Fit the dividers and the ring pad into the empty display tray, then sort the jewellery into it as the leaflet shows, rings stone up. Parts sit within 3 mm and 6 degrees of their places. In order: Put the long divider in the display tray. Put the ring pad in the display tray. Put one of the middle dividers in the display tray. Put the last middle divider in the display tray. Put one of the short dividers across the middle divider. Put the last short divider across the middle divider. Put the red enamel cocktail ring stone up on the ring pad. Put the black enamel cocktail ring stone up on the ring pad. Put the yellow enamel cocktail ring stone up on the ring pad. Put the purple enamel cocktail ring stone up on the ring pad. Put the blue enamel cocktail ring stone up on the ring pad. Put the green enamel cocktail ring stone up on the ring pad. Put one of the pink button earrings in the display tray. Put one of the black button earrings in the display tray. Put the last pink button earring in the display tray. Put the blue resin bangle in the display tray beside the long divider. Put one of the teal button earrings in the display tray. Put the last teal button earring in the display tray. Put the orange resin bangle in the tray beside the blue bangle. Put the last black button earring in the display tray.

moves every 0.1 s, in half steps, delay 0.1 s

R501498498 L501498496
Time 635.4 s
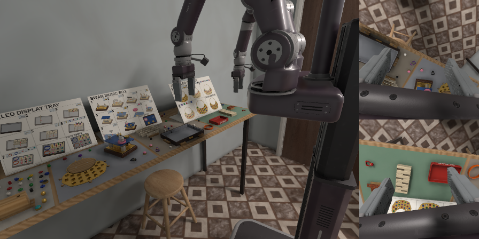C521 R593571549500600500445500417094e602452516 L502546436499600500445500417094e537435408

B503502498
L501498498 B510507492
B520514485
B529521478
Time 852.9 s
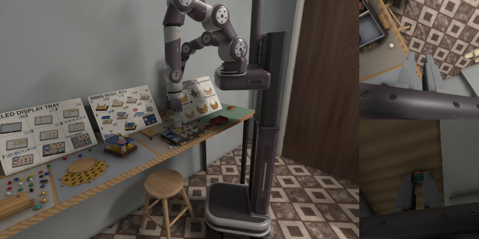C521 R492620617500600500562500422018e518500602 L491581445500600500508500400017e505456451

hold
hold
R502502501500500500491
R502502501500500500491
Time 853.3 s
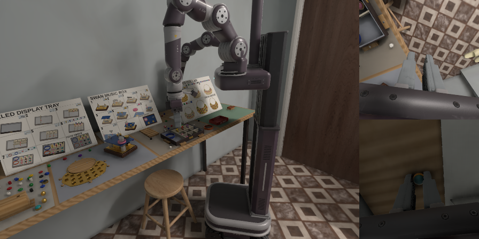C521 R492621617500600500562500422017e518500602 L491581445500600500508500400017e505456451

R502502501500500500491
hold
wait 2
R502480501
R502456501500502500500
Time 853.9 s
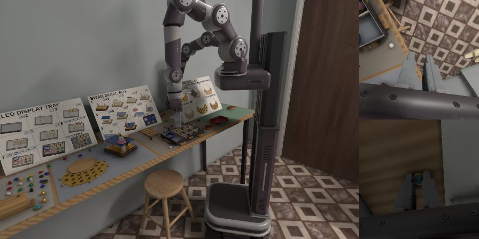C521 R492620617500600501562500422017e518499602 L491582445500600500508500400017e505456451

R499428502498504499500
R501410503498508499500
R501402503499510497500
R499400504499512497500
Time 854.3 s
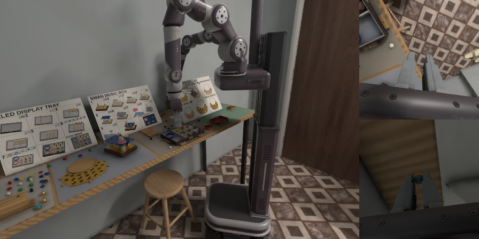C521 R492602617500600500558500419017e521483600 L491581445500600500508500400017e505456451

R496398505499514497500
R496398505498514499500
R498398506499514502500
R499400504501512503500
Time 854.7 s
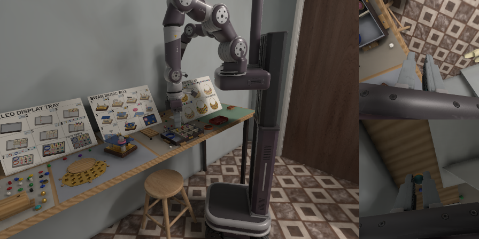C521 R490581619499600500550501413017e527467598 L491581445500600500508500400017e505456451

R501398498501512503500
R505400491500512500500
R511404480498510499500
R516406470498508499500
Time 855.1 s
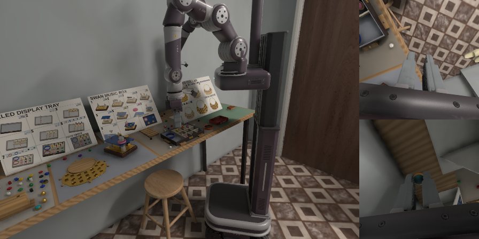C521 R491560617498600501542502409017e535452592 L491581445500600500508500400017e505456451

R522414459
R526422452497502497500
R526440454
R520458464497500495500
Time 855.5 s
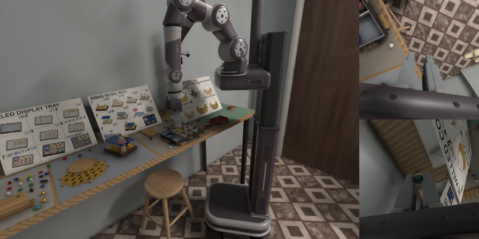C521 R496544608498600501540502408017e545441584 L491581445500600500508500400017e505456451

R511478480
hold
R502498501
hold
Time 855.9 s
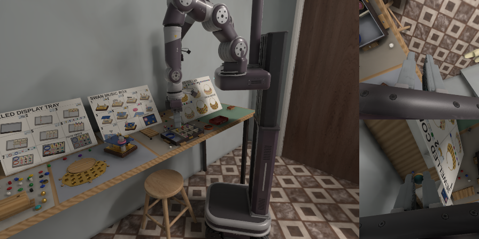C521 R496541605500600500540500408017e546440582 L491582445500600500507500400017e505456451

hold
hold
hold
R504498501
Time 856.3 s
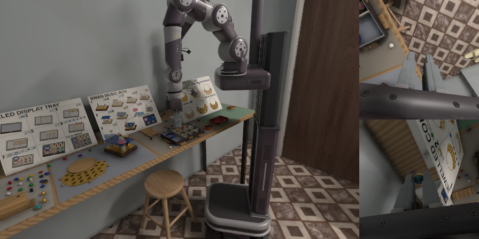C521 R497541605500600500540500408017e546440582 L491581445500600500508500400017e505456451

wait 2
R503498499
hold
B500502499
B501507494
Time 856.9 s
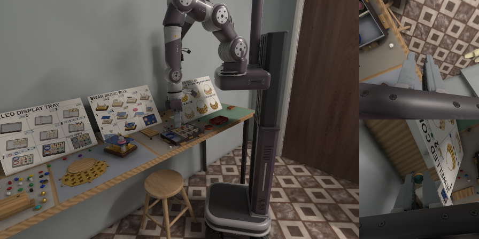C521 R497541605500600500540500408017e546440582 L491581445500600500507500400017e505456450

B501515488
B502524482
B503531476
B504538470
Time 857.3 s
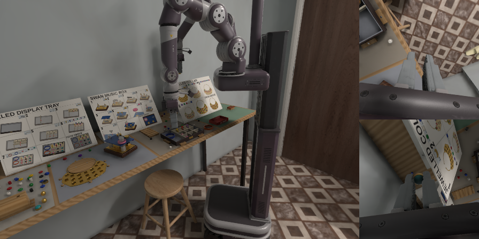C521 R499541601500600500535500406017e546440575 L484581441500600500502500400017e498456446

B504545465
B505551461
B506556456
L501500498 B507561452
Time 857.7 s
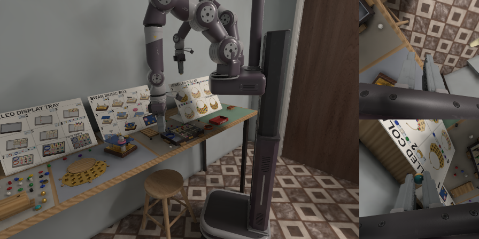C521 R502541590500600500524500403017e546440559 L469581433500600500491500400017e483456436

B507565449
B507567447
B508569446
B508570446
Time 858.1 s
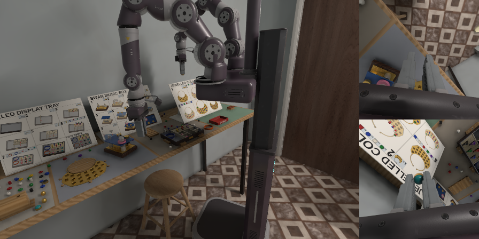C521 R504541575500600500509500400017e543440538 L447582425500600500475500403017e461456427

B508570445
B508569446
B508567448
B507563451
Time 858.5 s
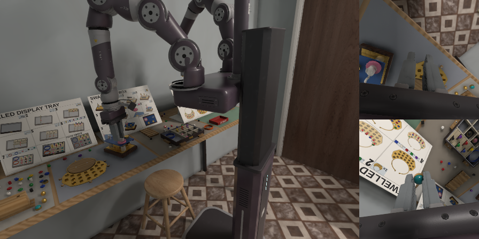C521 R503541560500600500493500400017e536440517 L423582421500600500460500408017e438456420

B506559454
B506554457
B505548462
B504541467
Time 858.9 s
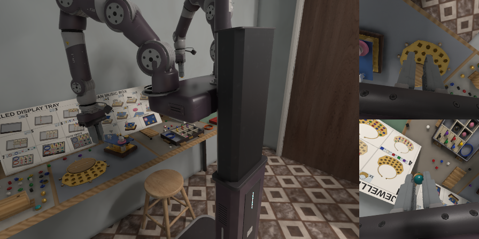C521 R501541548500600500480500402017e528440501 L403582421500600500448500414017e418456418

B503535473
B503528478
B502520485
B501512491
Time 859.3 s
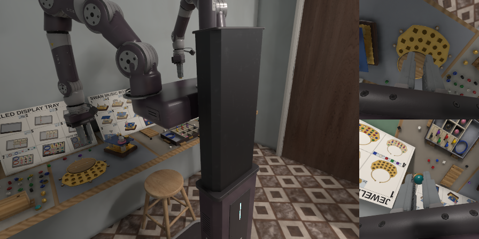C521 R499541542500600500473500404017e523440493 L393582422500600500443500418017e408456418

hold
hold
hold
hold
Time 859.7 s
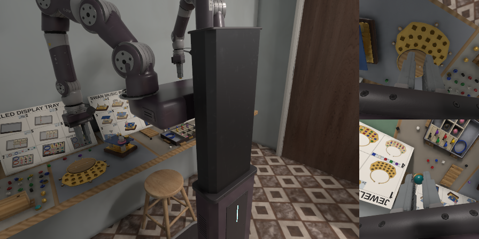C521 R500541542500600500473500404017e523440493 L393581422500600500442500418017e407456418

hold
R504518489500506500500 L489508482500510500509
R509540480500512500500 L478518465500522500500
R515562473502516501500 L469530448500534500500
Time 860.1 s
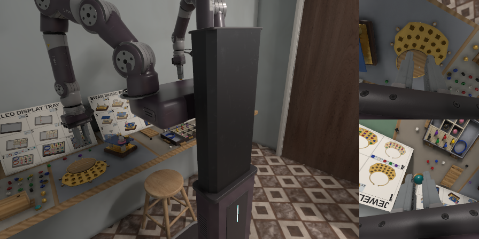C521 R500545540500600500468500405017e522441493 L390584419500600500436500423026e405458415

R519576466502520501500 L460536434502542501500
R519584462500522500500 L454540428502546501500
R519588462500524500500 L451542425499548502500
R521588463500524500500 L453542426499548502500
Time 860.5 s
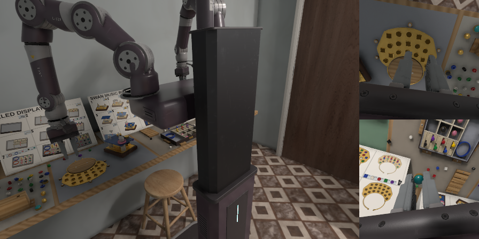C521 R504563532501600500453500411017e520447498 L381592404501600500414501448026e397468403

R521588463502524501500 L452542427499548502500
R521588463502524501500 L454540428499548502500
R521588461502524501500 L453540426499550502500
R521588461501524503500 L453542426499548502500
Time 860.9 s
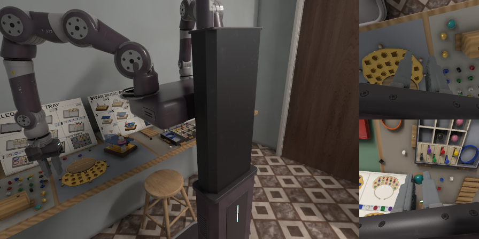C521 R508583524501600500438500421017e517459505 L370602388501600501402501482026e392479391

R521588461499524502500e489572526 L454542428499544502500e490532472
R523588463500522500500 L464542444499536504500
R519584466502522501500 L477542461501526503492
R515576473502518501500 L488536479499514502500
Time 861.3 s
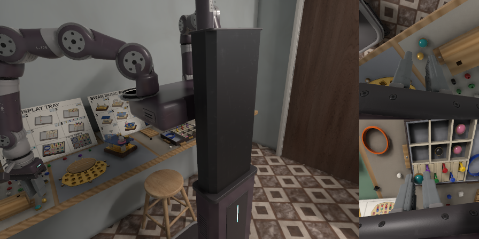C521 R511602516500600500425500433017e514475511 L363612376501600501400501509018e389490382

R513566481500512500500 L496526492
R508550490 L501512498
R506532496 L502502501
R503514499
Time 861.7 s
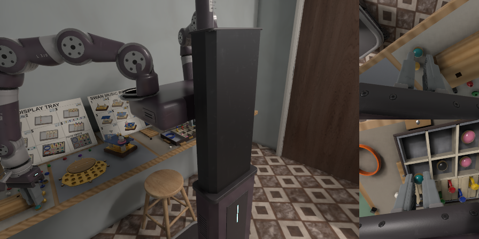C521 R513614514501600500422500437017e513486514 L362615375500600500401500511018e389494382

R503502499e534510427
Re534506427
Re536506428
Re536506428
Re536506428
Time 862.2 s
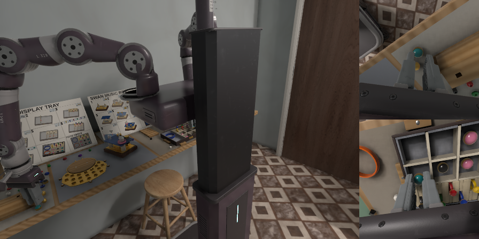C521 R513614514501600500422500437017e513487514 L362615375500600500401500511018e389494382

hold
hold
R506502496501502503500
R506504494501504503500
R506508496
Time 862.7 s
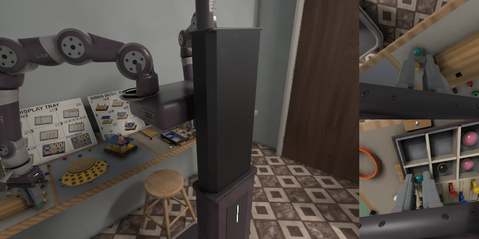C521 R513615513500600501421500439017e513487514 L362615375500600500401500511018e389494382

R505510497
R503514499
R503516499
R503516499
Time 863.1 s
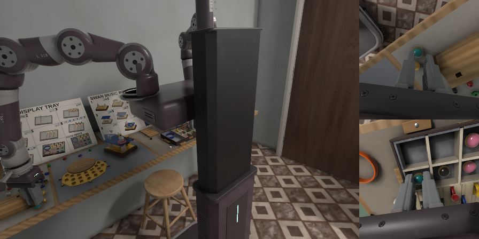C521 R513618513500600500421500439017e513491514 L362615375500600500401500511018e389494382

R503514499
R503508499
hold
hold
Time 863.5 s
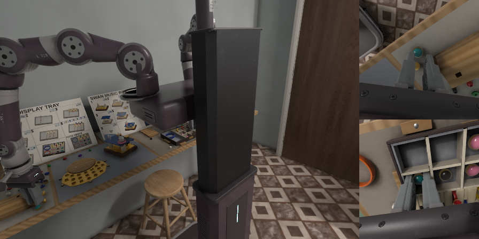C521 R513620512500600501421500439017e513493515 L362615375500600500401500511018e389494382

R504500501500500500510
R504500501500500500504
hold
hold
hold
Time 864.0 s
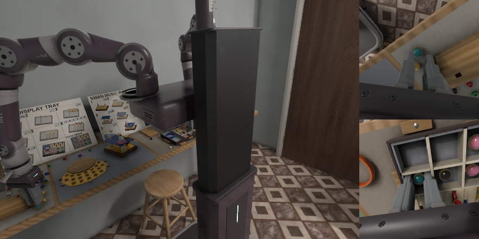C521 R513620513500600500421500439020e513493515 L362615375500600500401500511018e389494382

R503496499
R502492501
hold
hold
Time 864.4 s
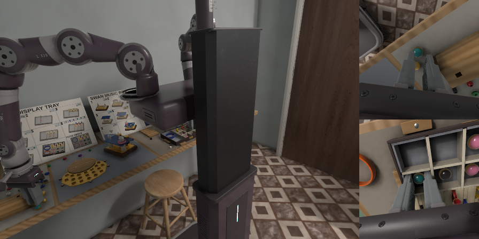C521 R513619512500600500421500439020e513492515 L362615375500600500401500511018e389494382

hold
L505502497
L506508494
L506514494
L504516493
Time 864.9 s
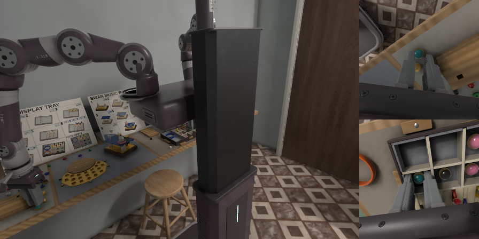C521 R513619512500600500421500439020e513492515 L362617374500600500401500511018e389496381

L503514497501500503500
L503510499
L503504499
hold
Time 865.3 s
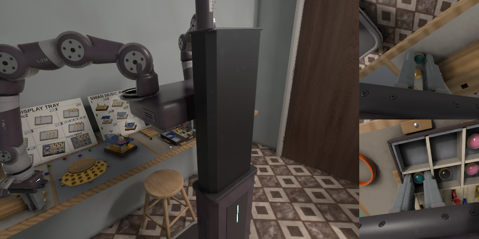C521 R513619513500600500421500439020e513492515 L362620374500600501401500511018e389498380

hold
L503500499500500500482
hold
hold
